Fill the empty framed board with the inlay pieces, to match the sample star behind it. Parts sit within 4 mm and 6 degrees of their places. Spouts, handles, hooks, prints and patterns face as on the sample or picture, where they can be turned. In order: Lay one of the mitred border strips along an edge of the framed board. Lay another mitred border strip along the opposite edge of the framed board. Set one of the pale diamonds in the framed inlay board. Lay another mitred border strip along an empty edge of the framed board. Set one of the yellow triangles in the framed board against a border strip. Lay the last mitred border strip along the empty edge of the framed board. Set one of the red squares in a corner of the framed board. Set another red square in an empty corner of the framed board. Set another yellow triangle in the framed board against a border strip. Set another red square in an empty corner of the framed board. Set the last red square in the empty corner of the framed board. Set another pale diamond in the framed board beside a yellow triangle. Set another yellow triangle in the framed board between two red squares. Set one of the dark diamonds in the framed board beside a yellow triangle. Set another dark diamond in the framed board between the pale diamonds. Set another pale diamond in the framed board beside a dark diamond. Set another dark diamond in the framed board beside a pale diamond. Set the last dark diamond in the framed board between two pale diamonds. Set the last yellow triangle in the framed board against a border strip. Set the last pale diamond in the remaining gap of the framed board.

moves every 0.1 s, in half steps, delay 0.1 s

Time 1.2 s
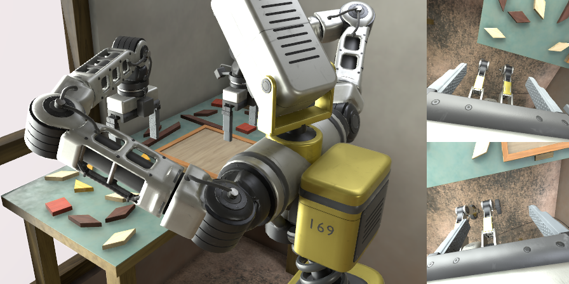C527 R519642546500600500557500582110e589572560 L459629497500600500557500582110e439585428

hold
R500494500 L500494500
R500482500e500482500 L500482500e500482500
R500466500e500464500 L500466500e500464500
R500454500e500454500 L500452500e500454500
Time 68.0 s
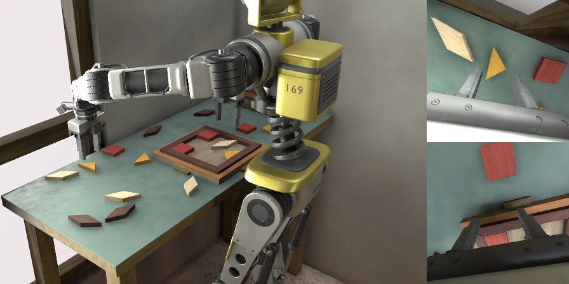C527 R515684656500600499578500437070e571597688 L404686592499600501551500586054e435606531

R565516548
R550514537500502500500 L501502501
R534510525
R518506513
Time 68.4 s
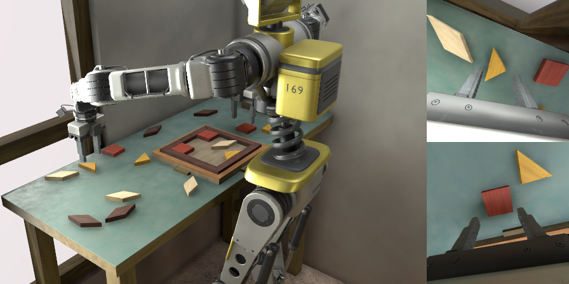C527 R528687666500600499577500436070e588597685 L404688592500600501550499586054e435607532

hold
hold
hold
L499506499500502500500
L497514500499506501500
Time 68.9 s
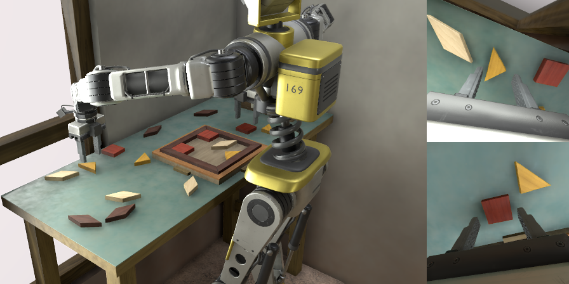C527 R531688668500600500577500436070e591597684 L404688592500600501550499586054e435607532

L499524501497506500500
L499528501500506500500
L499524499
R500500500 L500516500500502500500
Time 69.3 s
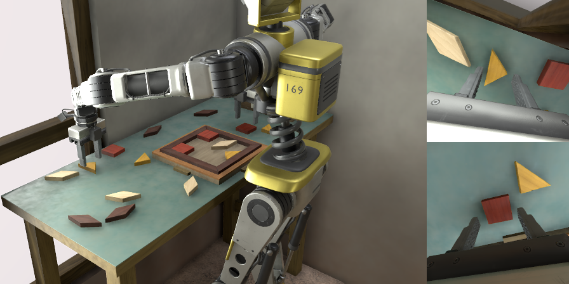C527 R530688668500600500577500436070e591597684 L404693592500600500554500584054e436610534

L500508500
hold
hold
L500500500500500500460
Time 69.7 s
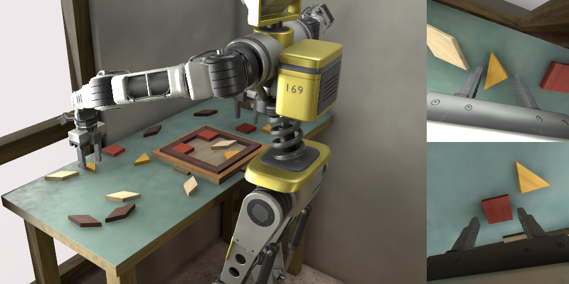C527 R530688668500600500577500436070e591597684 L404695592500600500555500584054e437611535

L500500500500500500460
L500500500500500500462
hold
L500498500
L501488501
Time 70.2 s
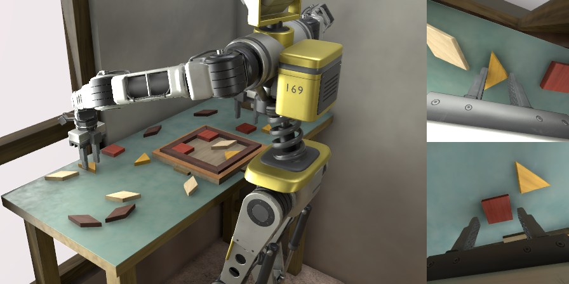C527 R530688668500600500577500436070e591597684 L404695592500600500555500584037e437611535

L504472501
L519456503
L537448504
L563452505500502500500e489458474
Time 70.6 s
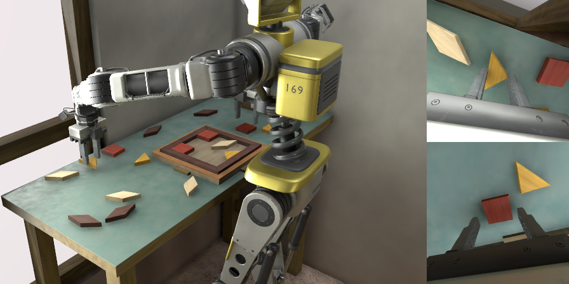C527 R530688668500600500577500436070e591597684 L406689593500600500555500584037e436608532

L584462509
L600478512499502499500
L605492512499502499500
L607500513501504499500
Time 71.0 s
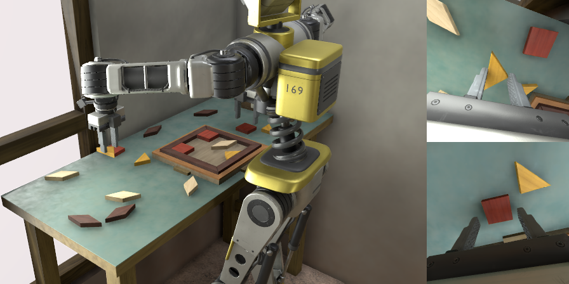C527 R531688668500600500577500436070e591597684 L422681594499600500556501583037e434600528

L607500513501504499500
L607500513
L607500513499502499500
L607502513
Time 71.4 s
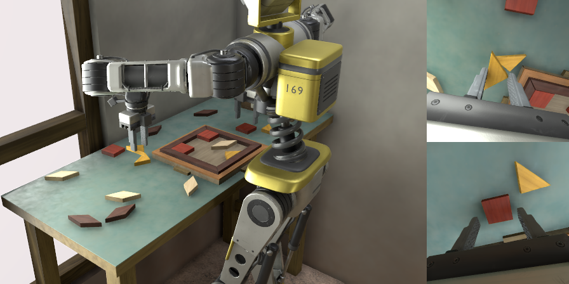C527 R530688668500600500577500436070e591597684 L445681597500600500557500582037e434600531

L605504512500502500500
L607506510500504500500
L605510512
L595514511
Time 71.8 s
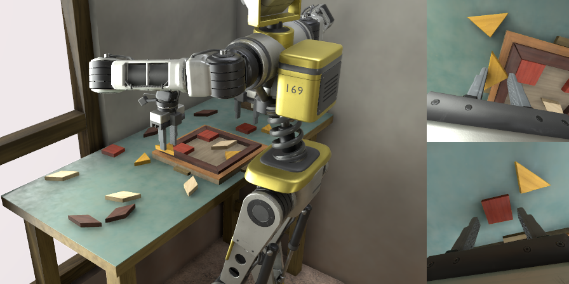C527 R530688668500600500577500436070e591597684 L468682600500600500559500581037e436602540

L581514509501502499500
L558510507
L536508505
hold
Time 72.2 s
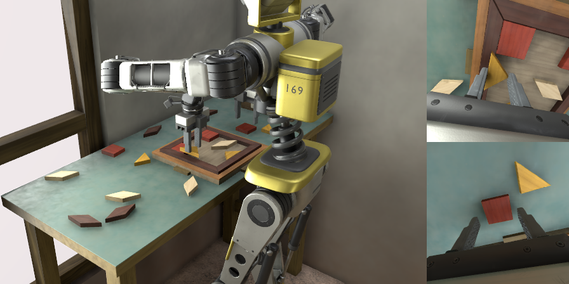C527 R530688668500600500577500436070e591597684 L486684602500600500560500580037e441606550

L503502500
hold
hold
R500506500 L500502500
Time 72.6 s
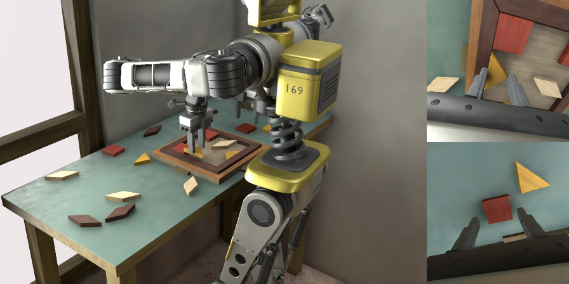C527 R530688668500600500577500436070e591597684 L488685602500600500560500580037e442607551

R500514500 L500506500
R500524500 L500510500499502501500
R500528500 L500512500
R500524500 L500514500500500500500
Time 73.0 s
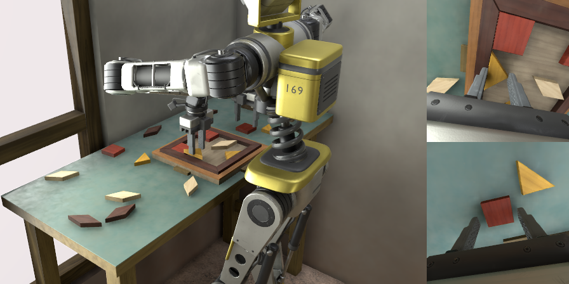C527 R530692668500600500577500436070e589598685 L488687602500600500561500579037e442608552

R500518500 L500514500e502500504
L500510500e502498504
L500506500
hold
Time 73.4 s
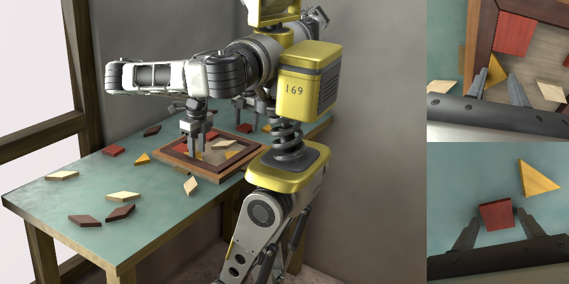C527 R530695668500600500577500436070e587599685 L488689602500600500561500580037e442608553

hold
hold
R501500501500500500460 L500500500500500500510
R500500500500500500460 L500500500500500500509
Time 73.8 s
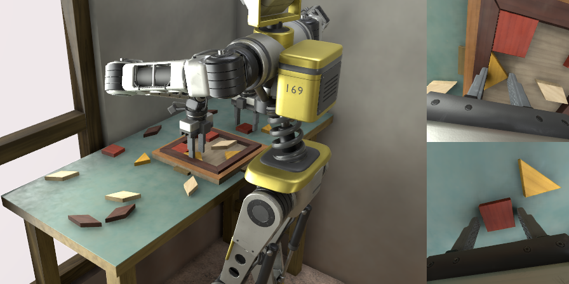C527 R530695668500600500577500436068e587599685 L488689602500600500561500580037e442608552

R500500500500500500460
R500500500500500500490
R500494500500500500490 L499496501
R499480499500500500490 L499490501
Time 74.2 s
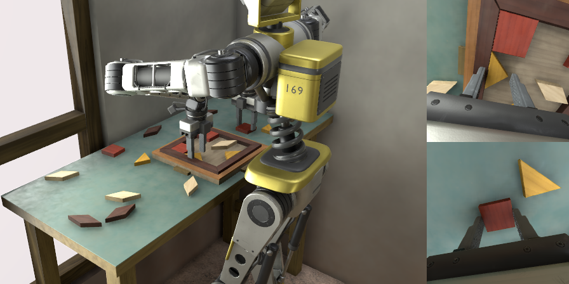C527 R531695668500600500577500436054e587599685 L488689602500600500561500580046e442608552

R495464490 L490482502
R490452475 L476476505
R484448455 L458478511500498500524
R474454433 L437486516500496500500
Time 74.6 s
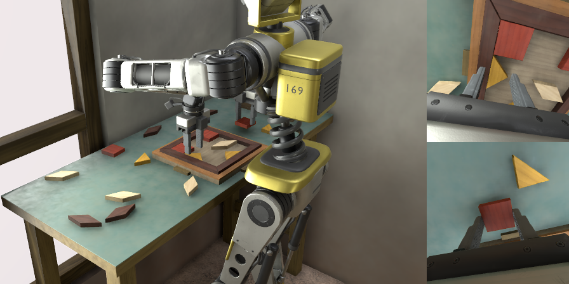C527 R529686664500600500577500436054e589598685 L484685603500600500561500580046e441606551

R466470418500498500500 L420494519500496500500
R464486411 L410498521500496500500
R464496405500498500500 L409500523500496500500
R464500405500498500500 L409500523500496500500
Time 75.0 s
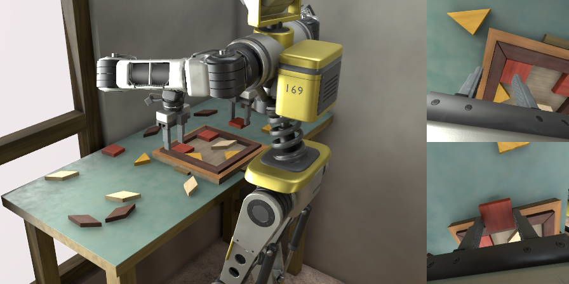C527 R522681647500600500577500437054e578598687 L467684607500600500558500581069e439604546

R464502405e376522493 L410502521500496500500
R464500405e376524482 L410500521500496500500
R463500407500498500500e380528472 L410500521501496501500
R463502407e383532459 L409502523501496501500
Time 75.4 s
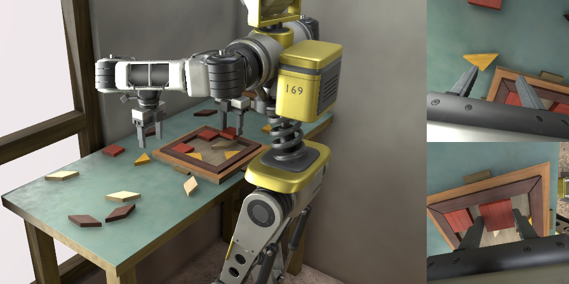C527 R515681626500600501578500438054e552603686 L447684612501600500556500583070e438604545

R464504405e390530452 L409506523500496500500
R464508405497498500500e398532437 L409508523500496500500
R464512411 L415512520500496503500
R469514421 L423514519500496503500
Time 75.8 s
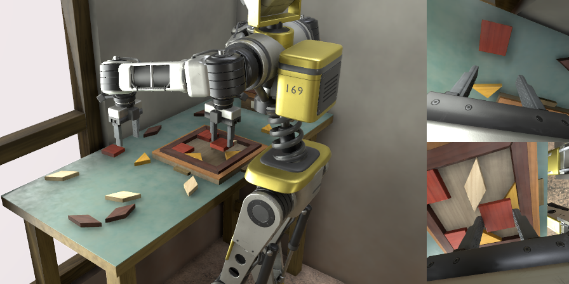C527 R507682606501600500579500439054e528610675 L428685617501600500553500585070e440606549

R476512437 L440514516
R484510458 L461510510500498500500
R490506478 L479506505
R497502492500498500500 L492502503
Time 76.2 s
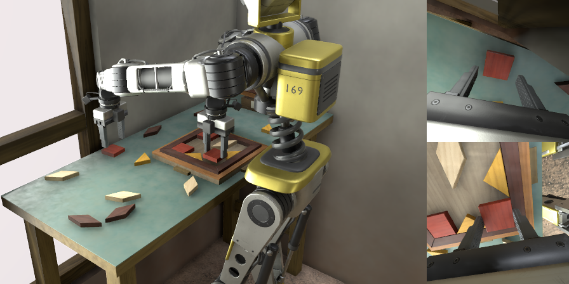C527 R502685594501600500579499439054e516616664 L417688619501600500551500586070e445610557

hold
hold
R500502503 L500506500
R500506503 L500514500
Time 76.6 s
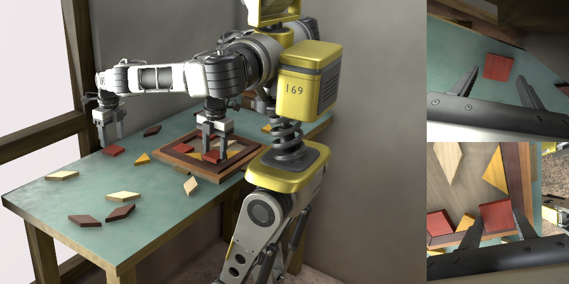C527 R502685594501600500580499439054e515616663 L416688619500600500551500586070e446611558

R500510503 L500524500
R501512501 L500528500501500501500
R501514501 L500524500
R500512500 L500518500
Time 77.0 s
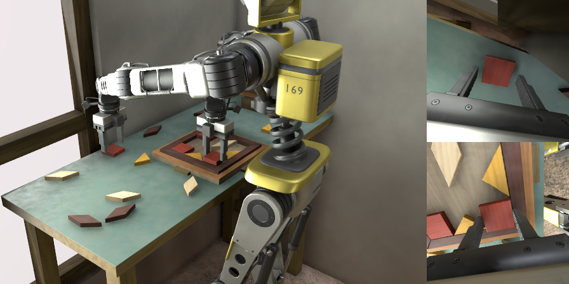C527 R502687594501600500580499439054e516617663 L416693619500600500551500586070e447613559

R500510500
R500508500 L500502500
hold
R500500500501500501500
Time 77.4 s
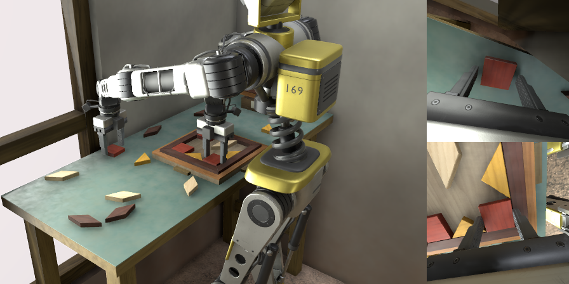C527 R502689594501600500580500439054e516618663 L416695619500600500551500586070e448615560

hold
hold
R500500500500500500510 L500500500500500500460
R499500499500500500508 L500500500500500500460
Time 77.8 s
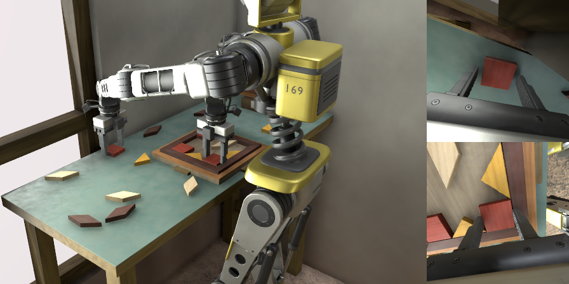C527 R502689594500600501580500439055e516618663 L416695619500600500551500586070e448615559

L500500500500500500460
R500500500 L500500500500500500490
L500498500500500500490
R501492501 L500488500500500500490
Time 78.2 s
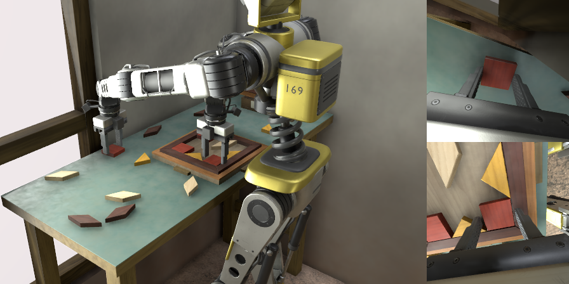C527 R502689594500600501580500439062e516618663 L416695619500600500551500586054e448615559

R502486504 L503472497
R505480518 L512456487
R512478538500498500492 L524448471
R519482560 L540452453499502499500
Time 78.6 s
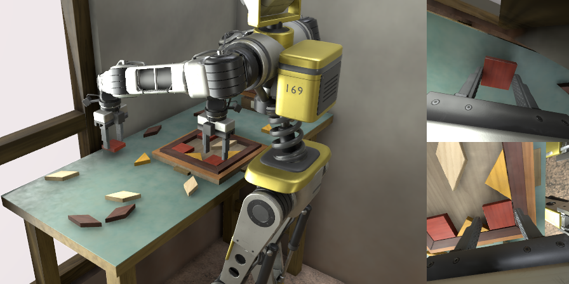C527 R503686597500600501580500440062e517617665 L418688618499600500551500586054e444611555

R525490579500498500500 L557462441499504499500
R529496593500496500500 L570478434
R529498602500494500500e599458563 L583490435499504499500
R528500606500494500500e607456554 L594500444499504499500
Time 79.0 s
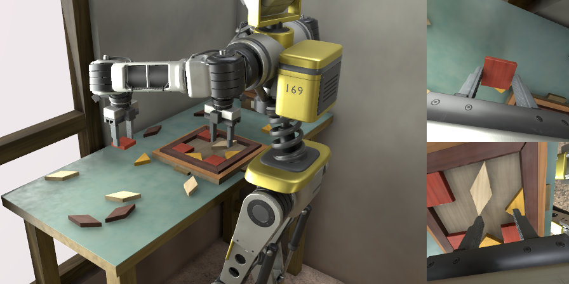C527 R508684615500600500581500442054e531610677 L431681605499600500553500585054e436603539

R525500606500496500500e611458544 L600502458500504497500
R521502608500494500500 L605502474500504497500
R510502609501492499500 L606500488500504500500
R482506597501490499500 L606500502500504500500
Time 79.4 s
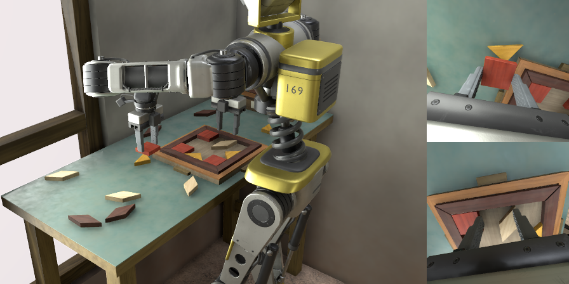C527 R513684638499600500584500445054e555602687 L452681597500600500556500583054e434601531

R454512580500488500500 L607500513499504499500
R433514542500490500500 L606502520e519508566
R425514505500490500500 L605500527500502500500e525508574
R439512487 L602500533500502500500
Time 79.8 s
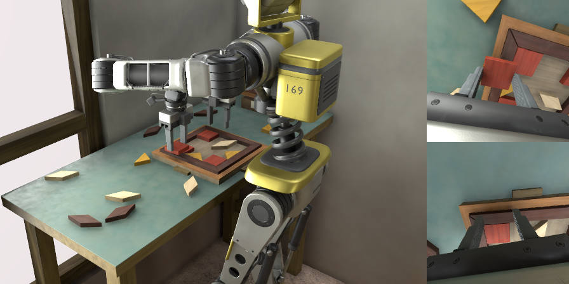C527 R502686651500600499587500452054e558599688 L475681600500600500557500582054e437603541

R461508486500496500500 L601500538500502500500
R483504492 L600500539501502499500
L600502542501504499500
L598506543
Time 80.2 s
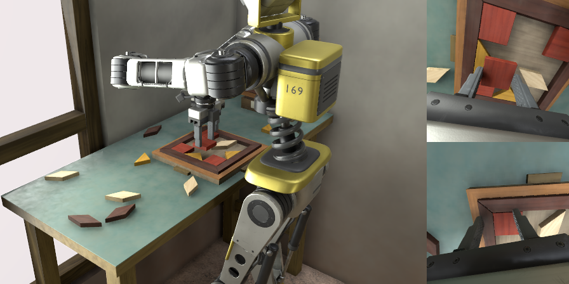C527 R495688649500600499589500454054e548601686 L496681608500600500559500581054e445606558

L597510545500502500500
R500500500 L587512541
L577514534
L555512526501502499500
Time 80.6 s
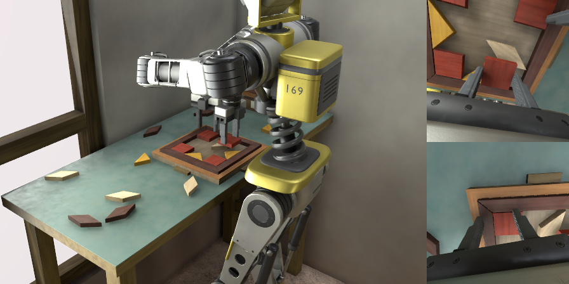C527 R495688649500600499589500454054e548601686 L516683618500600500560501580054e459610574

L533508517
L515504508
hold
hold
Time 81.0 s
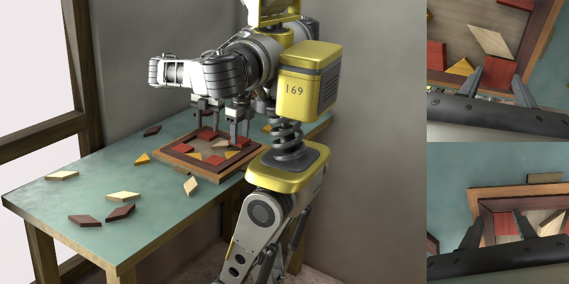C527 R495688649500600499589500454054e548601686 L523685621500600500560500580054e466613579

L499502501
L499506501
L500510500
L500512500
L500512500
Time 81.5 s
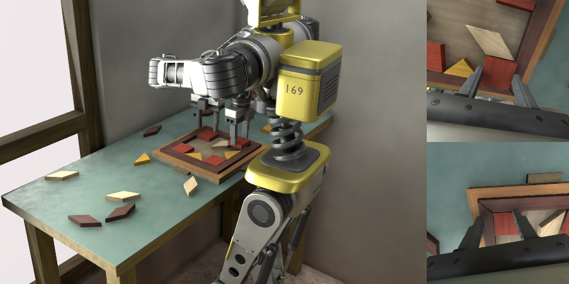C527 R495688649500600499589500454054e548601686 L523686621500600500560500580054e467613579

L500512500
L500510500
L500508500
hold
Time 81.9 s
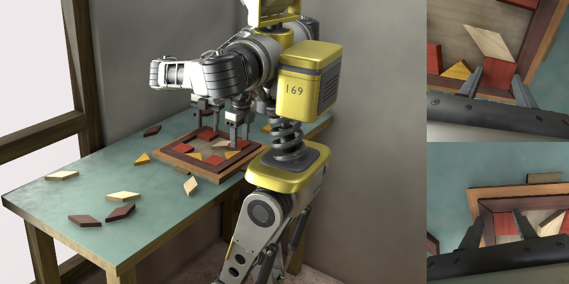C527 R495688649500600499589500454054e548601686 L523689621500600500561500580054e467614579

hold
hold
L500500500500500500510
L500500500500500500508
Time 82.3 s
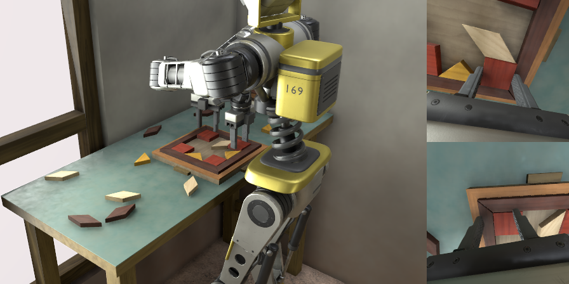C527 R495688649500600499589500454054e548601686 L523689621500600500561500580055e467615579

hold
hold
R500496500 L500496500
R500492500 L499490499
R500486500 L492482490500498500500
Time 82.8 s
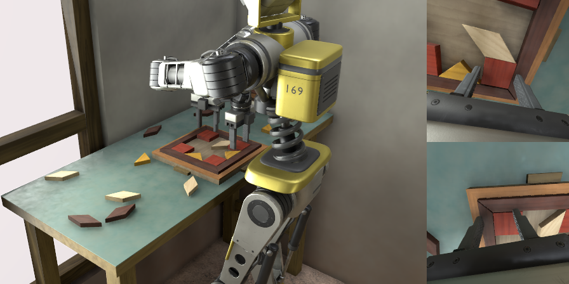C527 R495688649500600499589500454054e549601686 L523689621500600500561500580062e467615579

R500482500 L479476478499496501500
R499484501 L460478464499492501492
R499490501 L442488448500488500500
R500496500 L430494434500486500500
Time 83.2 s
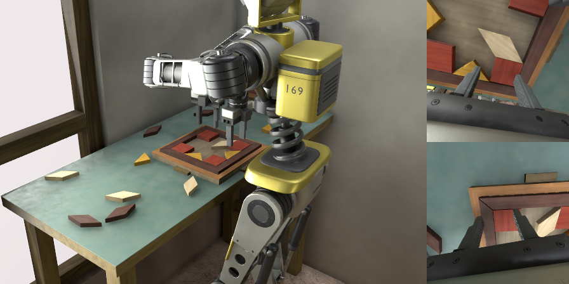C527 R495685649500600499589500454054e549600686 L518685616500600500558500582058e462612576

L424498426500486500500
L421500423500486500500
L420502422500484500500
R498500487 L420500425500484500500
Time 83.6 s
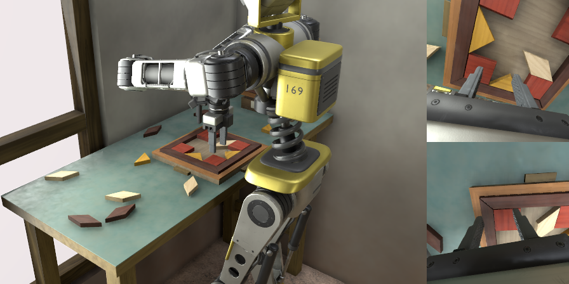C527 R495684649500600499589500454054e550599686 L502684601500600501549500587054e447608560

R497500470 L420500425497484500500
R493500448e460502488 L420500422497484500500
R489500425e440502480 L420502422499484501500
R487500407e428510472 L420502422500484500500
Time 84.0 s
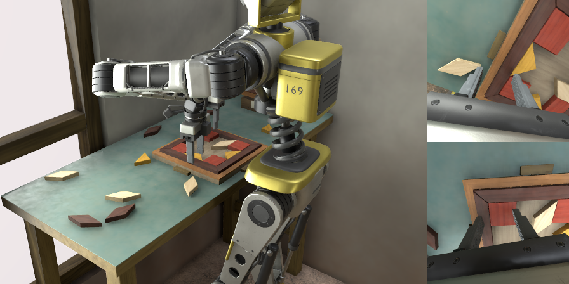C527 R495684643500600499589500454054e545600685 L485684585500600500538500592054e436604538

R488500397 L418500423500484500500
R486500393500500500500 L418498423499484501500
R486500393 L420500425499484501500
R486500393 L420502425500484500500
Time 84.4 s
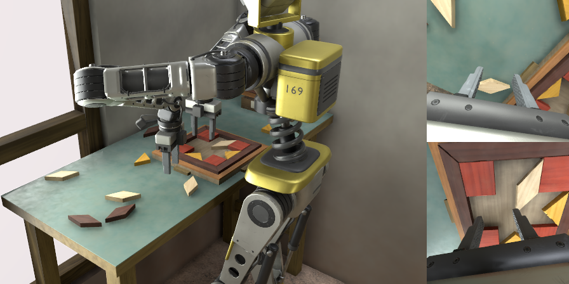C527 R492684622500600500589500454054e529603678 L468684568500600500527500596054e434600511

R486500393 L420500422500484500500
R486500393 L420500422500484500500
R486500393 L418500423499484501500
R486504393 L420502425497484500500
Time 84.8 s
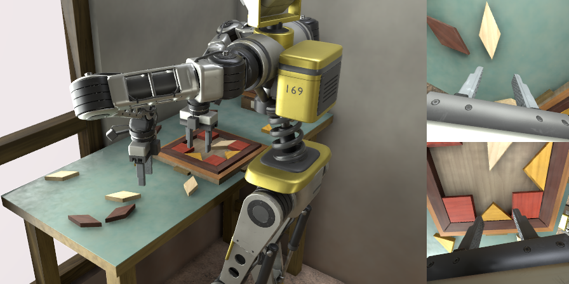C527 R489684598500600500589500454054e513609663 L451684551500600501515499599054e441597487

R486508393 L420502425499484501500
R487512399 L420504422500484500500
R489514411 L420508422500484500500
R491514430 L424512429500486500500
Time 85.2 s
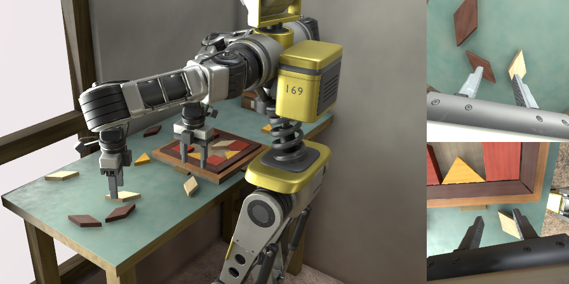C527 R486686576500600500589500454054e501614644 L434685535500600500503500600054e450596473

R493510454 L433514437499488501500
R497506476 L448512450499490501500
R500502492 L466510466499492501500
L481506483
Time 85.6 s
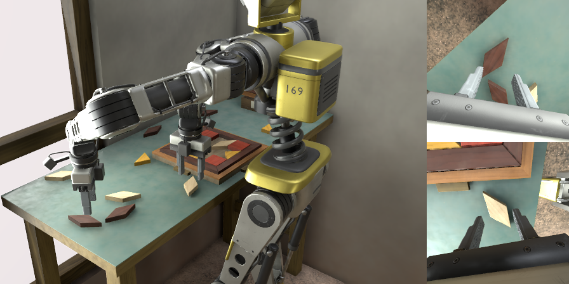C527 R485688565500600500589500454054e498617634 L419687521500600500494500600054e454596468

L493502493500498500500
hold
hold
hold
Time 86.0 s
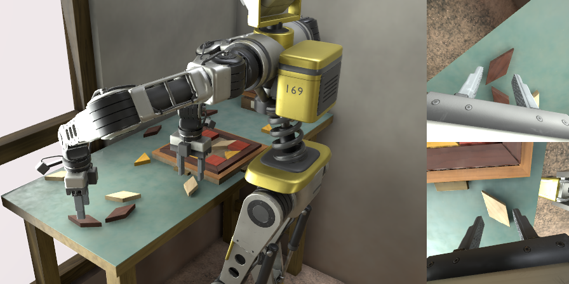C527 R485688564500600500589500454054e498617634 L417688518500600500491500600054e454597468

R499508501
R499516501
R500522500
R500526500
R500524500
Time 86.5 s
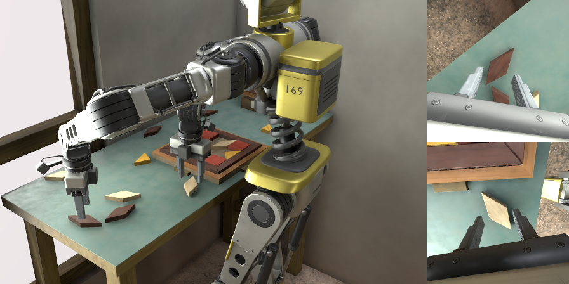C527 R485691565500600500589500454054e499618633 L417688518500600500492500600054e454597468

R500518500
R499510499
hold
hold
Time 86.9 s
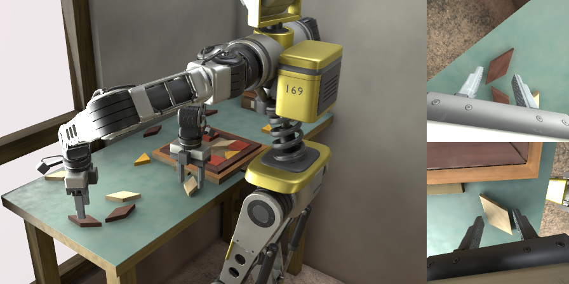C527 R485695565500600500589500454054e499620633 L417688518500600500492500600054e454597468

hold
R501500501501500501460
R501500501501500501460
R500500500500500500460
R500500500500500500490
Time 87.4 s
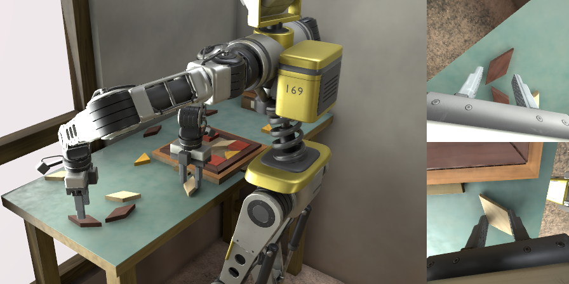C527 R485695565500600500589501454038e499620632 L417688518500600500492500600054e454597468

R500492500500500500490
R501480501500500500490
R505466510500496500500
R511452524500490500500
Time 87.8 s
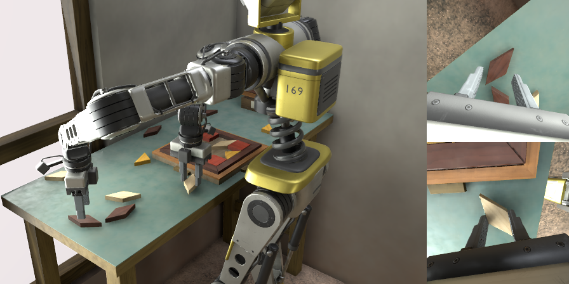C527 R485693565500600500589501454038e499619633 L417688518500600500492500600054e454597468

R521448543500482500500
R531454564501474499500
R539470579501468499500
R544486586500464500500
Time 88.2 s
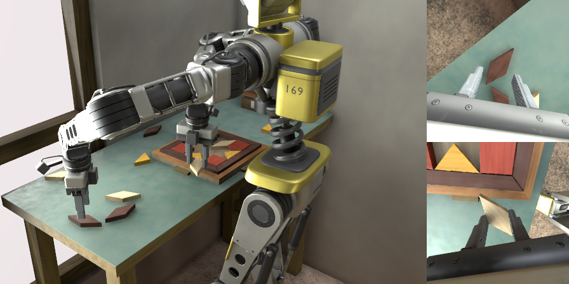C527 R490682576499600500595501469038e500612643 L417688518500600500492500600054e454597468

R545500590500462500500
R545510590501462499500e551472578
R544514586501464499500e553472570
R539514576501468499500
